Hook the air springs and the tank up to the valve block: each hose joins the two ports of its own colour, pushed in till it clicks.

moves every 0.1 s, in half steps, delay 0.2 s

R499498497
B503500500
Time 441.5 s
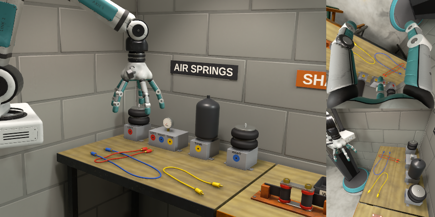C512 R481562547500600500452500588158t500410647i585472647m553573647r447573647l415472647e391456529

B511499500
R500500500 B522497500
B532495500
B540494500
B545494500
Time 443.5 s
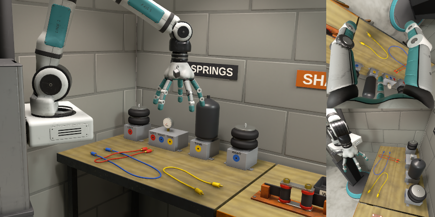C512 R518562561500600500452500588158t500410647i585472647m553573647r447573647l415472647e427456543

R510516503508528498500t500504501i494502502m496495502r504495502l506502502
R515524507513540498500t500501500i499500500m499499500r501499500l501500500
R520528510515548498500t500503500i497501500m498498500r502498500l503501500
R520528510516552496500t500503499i498501499m499498499r501498499l502501499
R520528510518554497500t500504499i497501499m498497499r502497499l503501499
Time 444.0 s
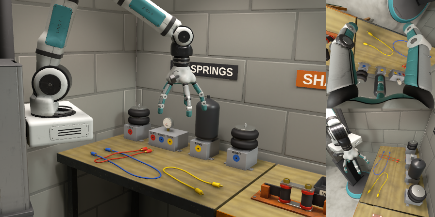C512 R520566563502600507474494596158t500412647i583473647m551570648r449570648l417473647e430456543

R520528510518552497500t500504499i497501499m498497499r502497499l503501499
R520528510516552496500t500504500i496501500m498497500r502497500l504501500
R520528510515552498500t500504500i495502500m497496500r503496500l505502500
R520528510517552499500i495502500m497496500r503496500l505502500
R520528510518552497500t500503500i495502500m497496500r503496500l504502500
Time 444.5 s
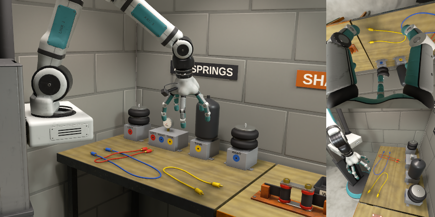C512 R527575567512597520524478595146t500419646i577475647m548566647r452566647l423475647e435457543

R519528511516552496500t500503500i495501500m497496500r503496500l505501500
R519526511515552498500t500503500i496501500m497496500r503496500l505501500
R519526511517552499500t500503500i495501500m497496500r503496500l505501500
R518528509517552499500t500503500i496502500m498496500r502496500l504502500
R518528509515552498500t500504500i495502500m497496500r503496500l504502500
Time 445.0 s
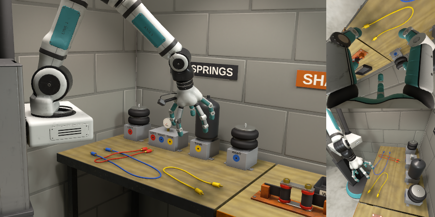C512 R533583570525593526565464567133t500424646i570477647m543559647r457559647l430477647e439459544

R520526510515552498500t500504500l504502500
R517526510517552499500t500504500i495501500m497496500r503496500l505501500
R517526510517552499500t500504500i496501500l504501500
R518526509515552498500t500504500i495501500m497496500r503496500l505501500
R520526510515552498500t500504500i496501500m498497500l504501500
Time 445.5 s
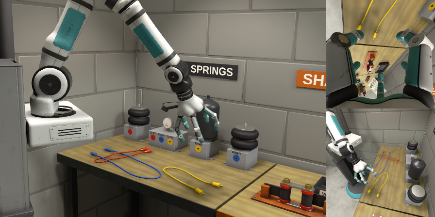C512 R539591573539589524588457521121t500429646i564479647m539554647r461554647l436479647e445461546

R517526510516552496500t500504500i496502500m497496500r503496500l505502500
R517526510516552496500t500504500i496502500m497496500r503496500
R517526510517552499500t500504500i495502500m497496500r503496500l505502500
R517526510518552497500t500504500m498496500r503496500
R517524510516552496500t500505500i495501500m497496500r503496500l505501500
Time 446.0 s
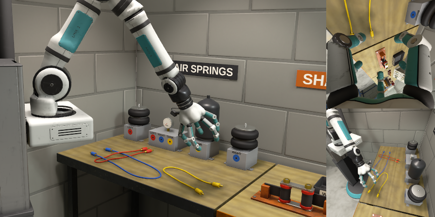C512 R545599576550585515584456469108t500435646i558481646m536549646r464549646l442481646e452464550

R515524509516552496500i496501500l504501500
R515526507516552496500t500505500i495501500m497496500r503496500l505501500
R515528509518552494500t500505500i496501500l504501500
R515528509519552495500t500505500i496502500m497496500r503496500l504502500
R514528508520552494500t500505500i496502500m497496500r502497500l504502500
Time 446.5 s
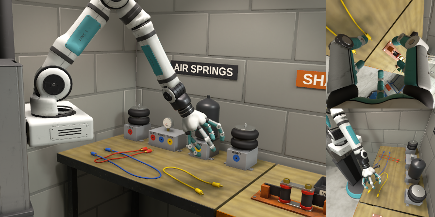C512 R550606579557582501555462426095t500442646i552483647m532544647r468544647l448483647e459470557

R512528507519552493500t500505500i495502500m497496500r503496500l505502500
R512530507519552493500t500505500m497496500r503496500
R512530507519552493500t500505500i495501500m497496500r503496500l505501500
R513530506519550493500t500505500i496501500r503496500l504501500
R513530506519550493500t500505500i495501500m497496500r503496500l505501500
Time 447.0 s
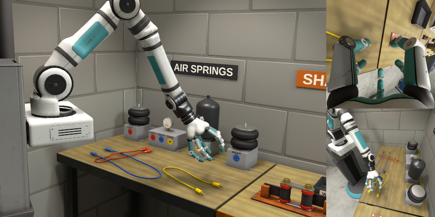C512 R554615581559580486509477403082t500450646i546485647m528539647r472539647l454485647e467478565

R510530506519552493500t500505500i496501500l504501500
R510530506518552490500t500504500i495502500m497496500r503496500l505502500
R510530506518552490500t500504500
R510530506520550491500t500504500i495502500m497496500r503496500l504502500
R510530506520550491500t500504500r502497500l504501500
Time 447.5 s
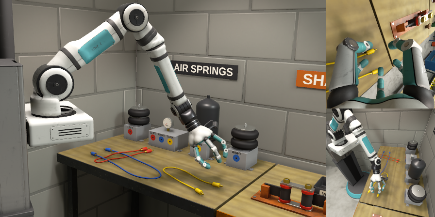C512 R557624583555579471459495409069t500457646i540487647m525534647r475534647l460487647e473488573

R510530503518550490500t500504500i495501500m497496500r503496500l505501500
R510526503517544492500t500504500i496501500m497496500l504501500
R508522502514536492500t500504500i495501500m497496500r503496500l505502500
R504514500510526495500t500504500i496501500m497496500r503496500
R502508501507516497500t500504500m498498500r502497500
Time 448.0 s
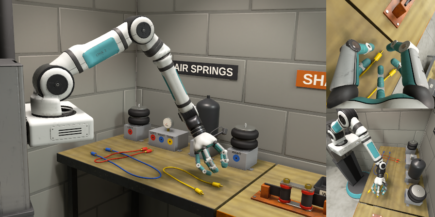C512 R560632585546580462424514437056t500463646i534489647m521529647r479529647l466489647e479498578

R500504500504510498500t500503499i495502498m497496498r503496498l505501498
Rt500500501i500501500m500499500r500499500l501500500
R499498497t500501500i499501500m499499500r501499500l501500500
Rt500503499i495502499m497496499r503496499l504502499
Rt500501500i500499500m500500501r500500501l500500501
Ri502499501m501502501r499502501l499500501
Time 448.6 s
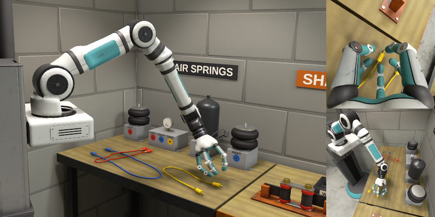C512 R561634585543581460417518447048t500467647i530491646m518525646r482525646l470490646e480502579

Rm502503501r498503501l497499501
hold
Ri501500500
R498496496
hold
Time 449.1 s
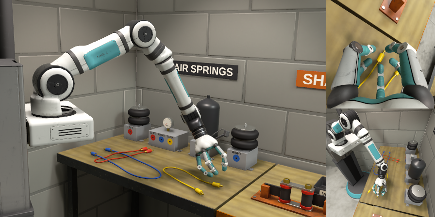C512 R561634585543581460417518447048t500468647i530490647m519526647r481526647l470490647e480502579

hold
hold
R492520483t500503500i496501500m498497500r502497500l504501500
R484542472t500505500i495502500m497496500r503496500l505502500
R487542478t500505500m497496500r503496500l505502500
R495532492t500505500i495502500m497495500r503495500l505502500
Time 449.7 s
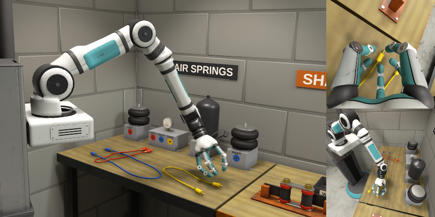C512 R560636584543581460417518447047t500468647i530490647m518526647r482526647l470490647e481502579

R497522501t500505500i495501500m497495500r503495500l505502500
R495516501t500505500i495501500m497495500r503495500l505501500
R497510501t500505500i495502500m497495500r503496500l505501500
R497508501t500502500i497501499m498497499r502498499l503501499
R496506500t500505498i493502497m495494497r504494497l506503497
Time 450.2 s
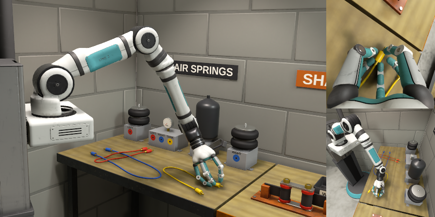C512 R558644581543581460417518447031t500476647i523493647m514519647r486519647l478493647e483507580

R497506498t500505497i492502495m495493495r503493496l507504496
R497506498t500506497i490503495m494492495r504492496l508504496
R497502501t500504497r503493496l507504496
Rt500499500i498501499m500501500r500496499l502503499
Rt500498501m501502501r499497499
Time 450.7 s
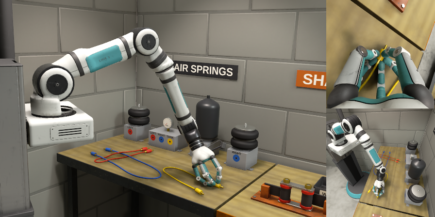C512 R557646582544581460417518447015t500483644i516495644m508511643r493514644l485493644e483509580

R499500497
R498494496
R498482496
R499466497t500501500i498501500m499499500r500496498l503504498
R499454497t500502499i497501499m499498499r501495497l504504497
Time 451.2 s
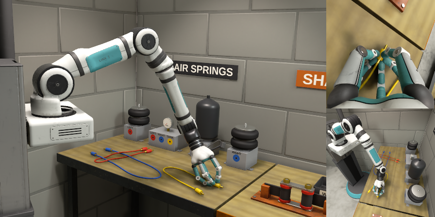C512 R557645582543581460417518447015t500483644i514495643m508511643r493514644l485493644e483508581

R499450497t500503499i496501498m498497498r502494497l505504497
R499466497t500503499i496501498m498497498r502493497l506505497
Rt500502499r502493497l506505497
hold
hold
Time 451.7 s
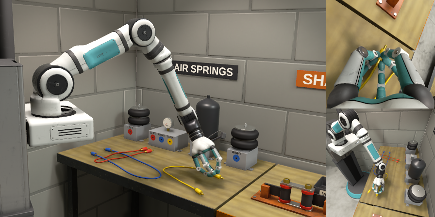C512 R557636582544581460417518447012t500486643i512496642m507509642r493514644l486493644e480501579

hold
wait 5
R488484516500490500500
R474468538499480497500
R462458559500468496500
R454458572500460496500
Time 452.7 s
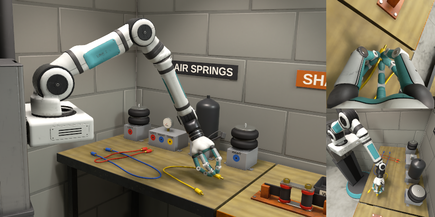C512 R556635584544581461419518444011t500486643i511496642m507509642r494514644l487493644e479499579

R449466579502456497500
R448478581502454497500
R446488582501452498500
R446496582501452498500
R447500583501454498500
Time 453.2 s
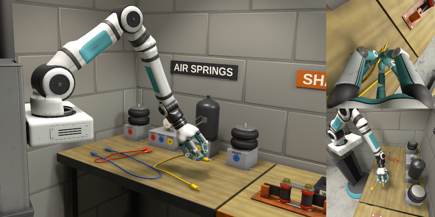C512 R545625605559579481446521419011t500486643i511496642m507509642r494514644l487493644e467488584

R446502582501454498500
R446500582501452498500
R446500582501452498500
R446500582500454500500
R446502582500454500500
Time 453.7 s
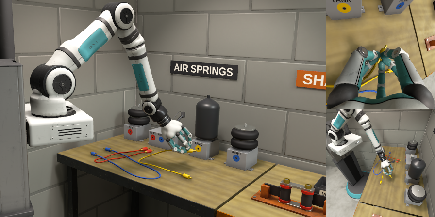C512 R530625629563577509487522403011t500486643i511496642m507509642r494514644l487493644e459486589

R447504583501454498500
R450508582501454498500
R456516583500456500500
R461524584500458500500
R467526578500464500500
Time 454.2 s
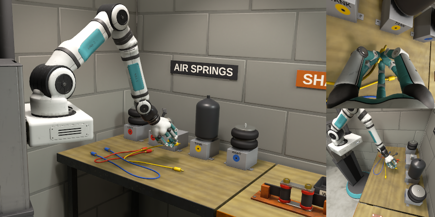C512 R515627653554577535530521407011t500486643i511496642m507509642r494514644l487493644e454488595

R475524572501470498500
R483518555501476498500
R489514538500482500500
R497506524
R505498515
